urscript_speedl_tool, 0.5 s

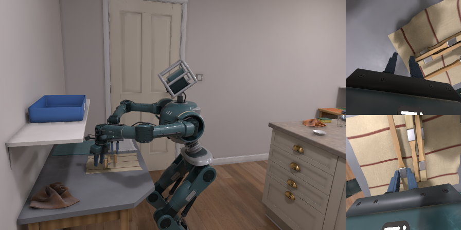R -350 614 1422, 6 97 -21, -96 0 -28, 19. L -401 607 1248, -15 99 8, 45 0 89, 32. Base. Camera 1426, 1 24 97, 100 -4 0

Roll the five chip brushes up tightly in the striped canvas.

speedl(in_tool([0.000, 0.038, 0.004, 0.00, 0.00, 0.00]), a=5) # right
rq_move(221) # right
speedl(in_tool([0.024, -0.023, 0.014, 0.08, -0.03, -0.56]), a=5) # left
rq_move(181) # left
set_base([0.000, 0.000, 0.000])
